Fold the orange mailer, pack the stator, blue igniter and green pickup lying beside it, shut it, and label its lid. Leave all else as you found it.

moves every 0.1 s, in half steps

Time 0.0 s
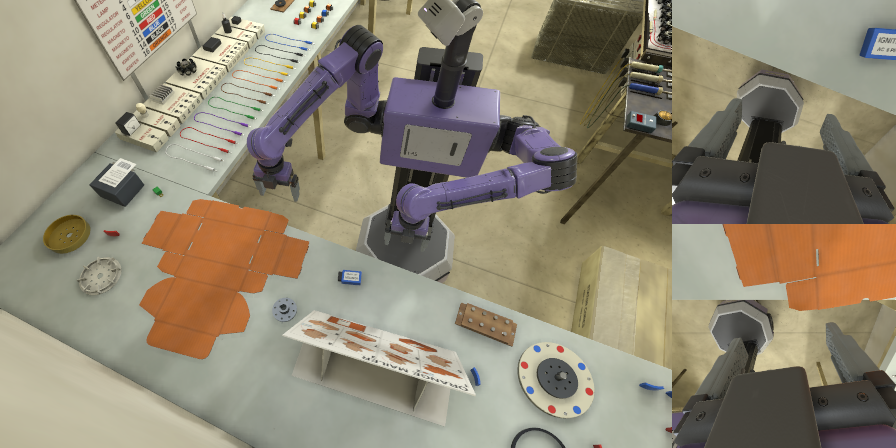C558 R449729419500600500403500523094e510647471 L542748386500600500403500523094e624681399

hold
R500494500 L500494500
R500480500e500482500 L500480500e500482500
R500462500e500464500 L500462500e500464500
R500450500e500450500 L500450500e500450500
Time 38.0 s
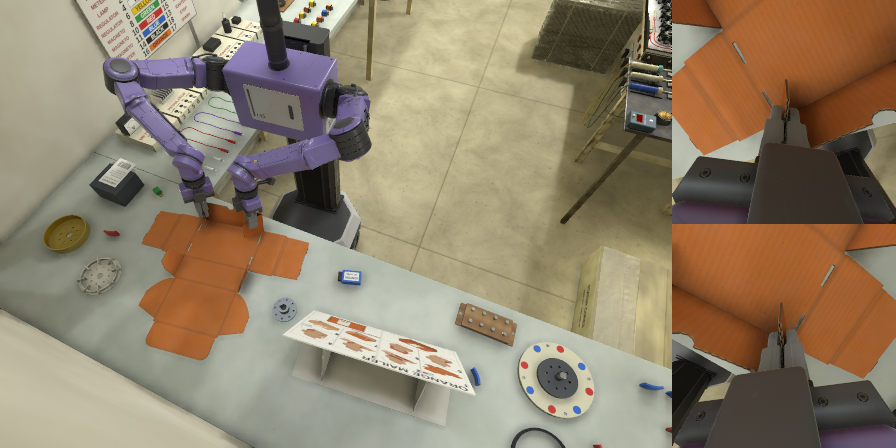C558 R379764426493596473414480452007e330682498 L421764414492596474449519584007e502677424

L500510504497526492500
hold
hold
hold
R485502493499538488500 L513506487503462510500
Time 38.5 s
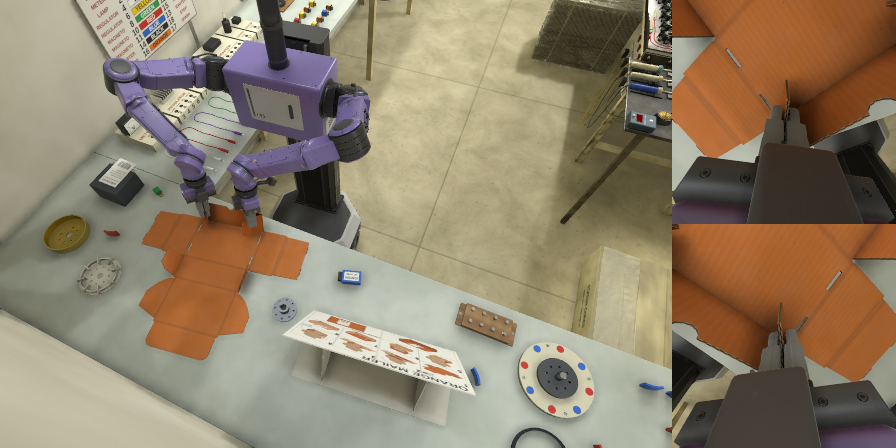C558 R380764426493596473418479448007e330682498 L421764415492596473455521587007e502678423

R473500490496578478500e497494510 L522504478505422520500e515486507
R461500493494612468500e495490518 L532504474508390529500e521478510
R458502499492620469519e492490523 L539504479511380533519e525476512
R460498507492612471500e490488527 L541500487508388531500e527472514
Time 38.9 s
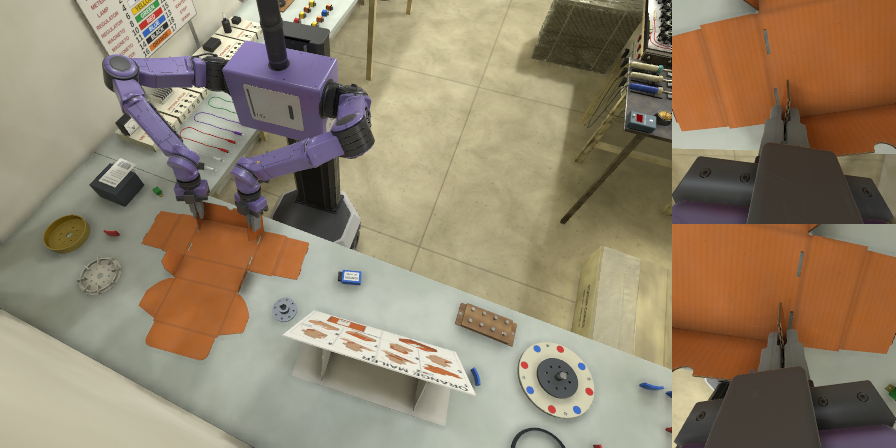C558 R375764425493596474400493501022e330680500 L425764411492596473413507549012e505675425

R467484513492590477528 L538488497508410523538e529472516
R480446524497538490500 L529446512503464510500e536464523
R486414531502490502500 L528416520500510496500e546466527
R463422521512472503500 L542420501507528491500e564486519
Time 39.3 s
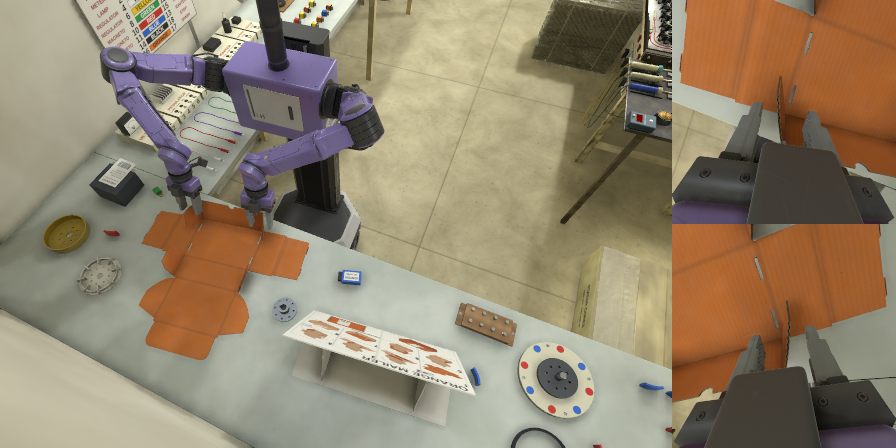C558 R370757428493596474406502534050e327677507 L431757412493596473402497518050e511669429

R430452505522480498500 L566450469519518491500e575512506
R401478489528492496500 L582478442527508490500e574528500
R392488482530498494460 L589490431529502490460e566534499
R391494484528500494460 L589494431527502492460
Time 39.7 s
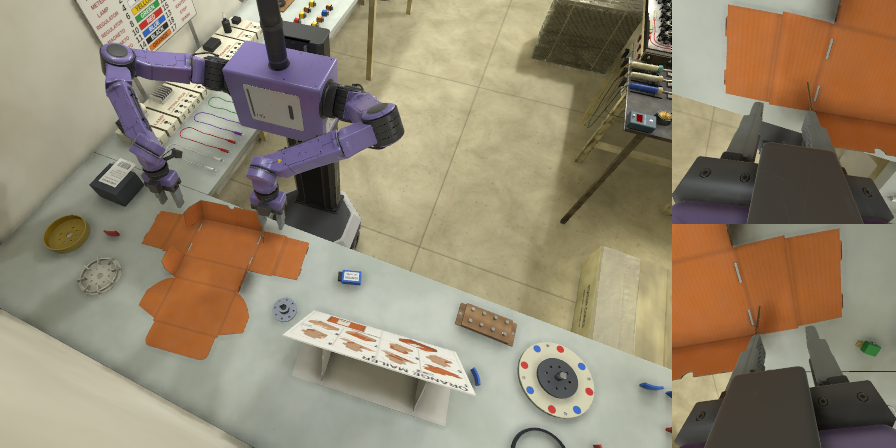C558 R355750428497599487403500526045e325679511 L444750404496599487403500526033e524672429

R391498488524500494460 L589496435524500494467
R393512490518500497486 L588512437518500495500
R397528486e495528484 L586530437512500495500e538536501
R409554487506500500500e493538484 L574554444e534544497
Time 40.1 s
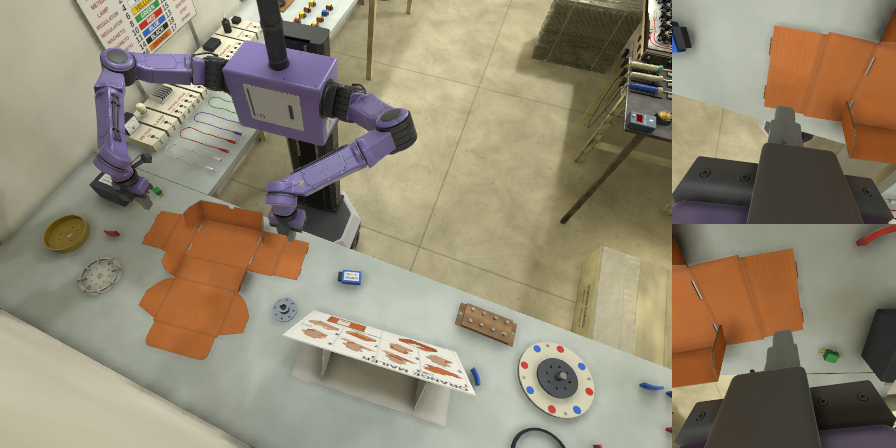C558 R336751426500600499403501526000e325681508 L459751393499600499403499526000e533678430

R425574488e491544485 L559574453e526546494
R453592493 L538592471e511546487
R478598498 L519598487
R494572500 L506572498
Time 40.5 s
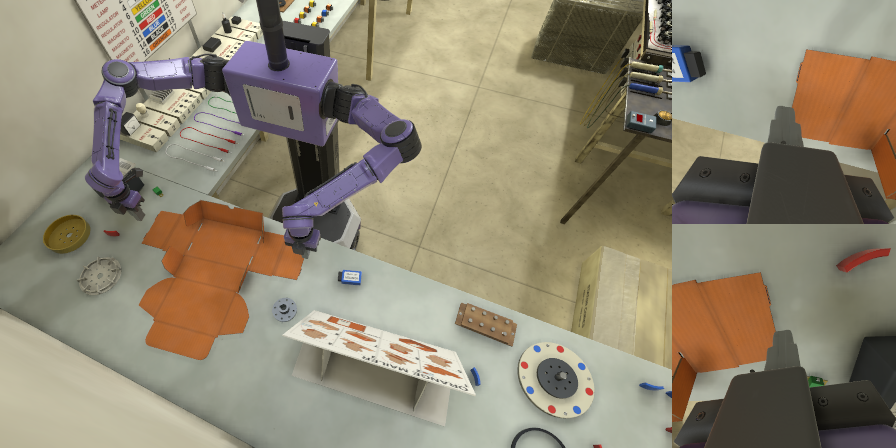C558 R326766424501600501403501526000e324689505 L467766386500600501403500526000e535686428

R498536500
R500508500 L500506500
hold
hold
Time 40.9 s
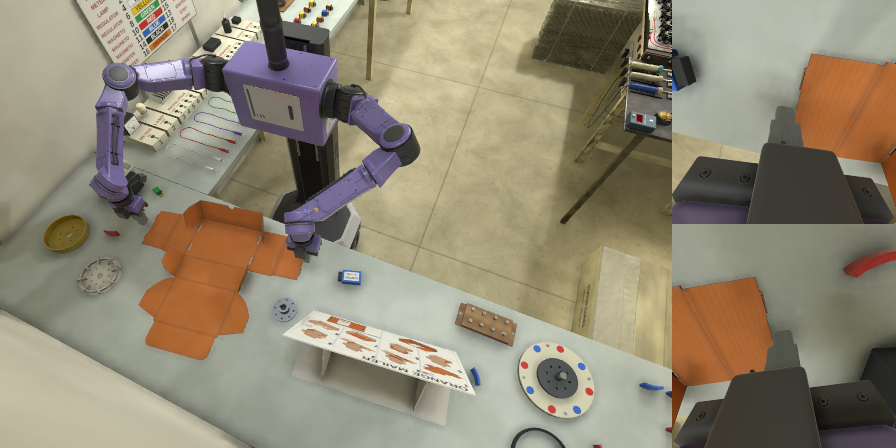C558 R325771424500600500403500526000e324691504 L467771386500600500403500526000e535687427

R502516498 L500516498
R502530496 L498532498
R502538496 L498538498
R504530496 L496530500
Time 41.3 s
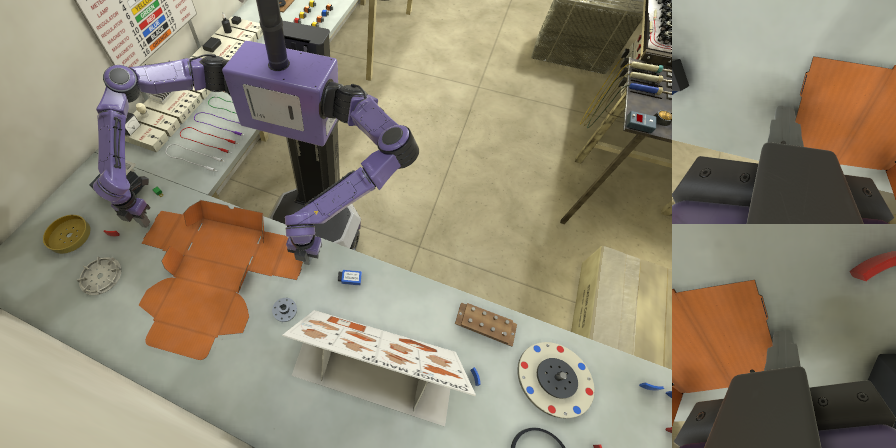C558 R326775424500600500403500526000e324692503 L467775386500600500403500526000e534689426

R512520497 L488518503
R520506497 L480508505
R520502495 L480504505
R512500495500498500500 L486502503
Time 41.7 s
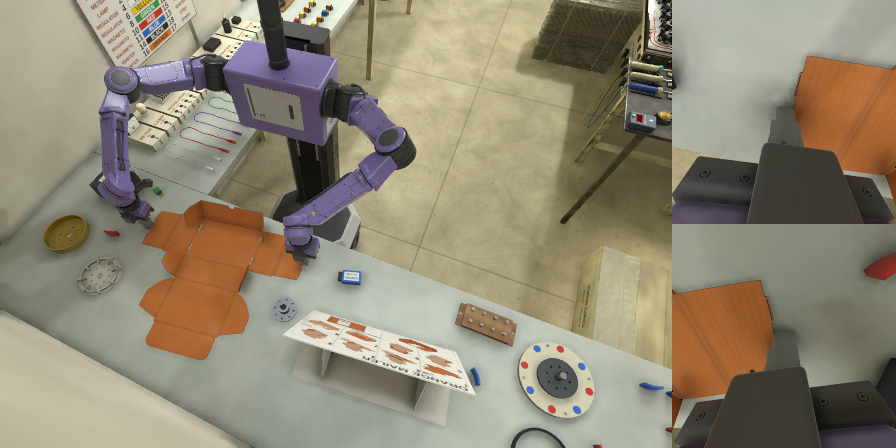C558 R328777424499600500404499526000e325692501 L466777387501600500403501526000e532689425

R508496495 L490496501
R508488495 L488488503
R512474495e498496506 L488476503
R516462497 L486462505
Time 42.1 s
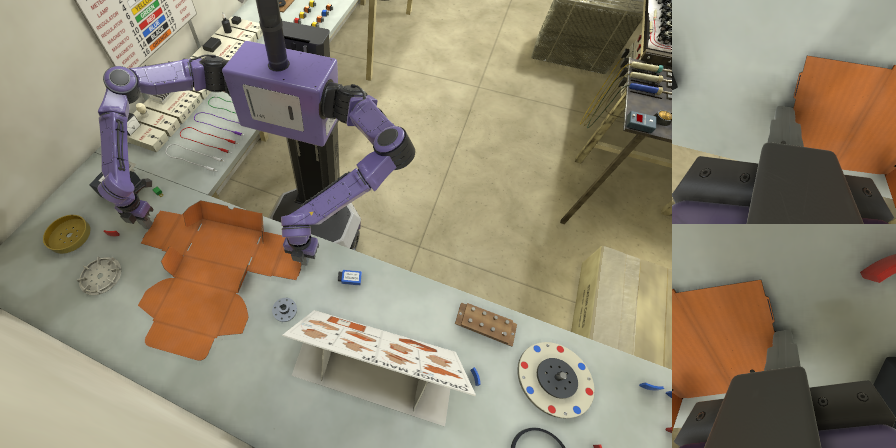C558 R327775423498600501403498526000e325691502 L465775386502600500403502526000e531688425

R522456496 L482456507e502490504
R524458494 L479456508
R527460492500500502500 L475460508500500498500
R533462489503500508500 L469462508497500492500
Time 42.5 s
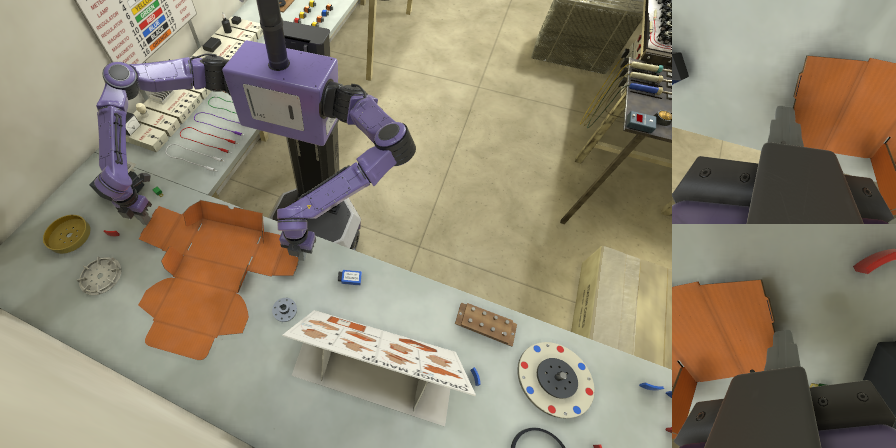C558 R330767423498600501403497526000e325688502 L463767387502600499403502526000e531685426

R539464489505500520500 L461462509495500480500
R533472489506500522500 L467472509494500478500
R492504501500498502500e495506508 L508504497500500498500
R447542512492498475500 L553540484506500526500
